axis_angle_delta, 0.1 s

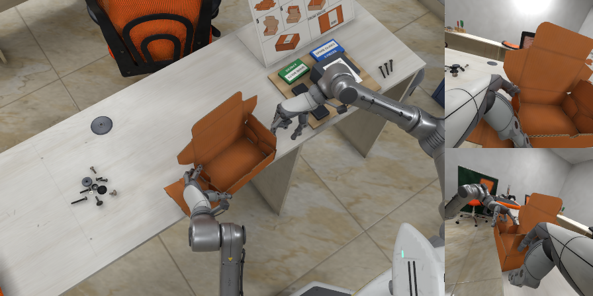R 609 -130 103, -21 37 -91, 44 86 25, 31, tips 13 18 134, 17 82 135, 7 47 80, -11 43 72. L 606 125 64, 28 -71 -64, -94 -34 -4, 104, tips 8 12 132, 28 -111 135, 7 -113 135, -11 -43 71. Base. Camera 120 372 1302, 41 -24 -88, -52 -86 -1

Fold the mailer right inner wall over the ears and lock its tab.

right position: 0.7 1.5 -0.1; rotation: 0.20 -0.43 0.88 13.6; gripper: 3.1; thumb: 0.0 0.0 0.0; index: 0.0 0.1 0.1; middle: 0.0 0.0 -0.1; ring: 0.0 0.0 0.0
left position: 0.1 0.0 -0.2; rotation: -0.23 0.97 0.03 0.6; thumb: 0.0 -0.1 0.0; index: -0.2 0.1 0.0; ring: 0.0 0.0 0.0
base: 0.0 0.0 0.0
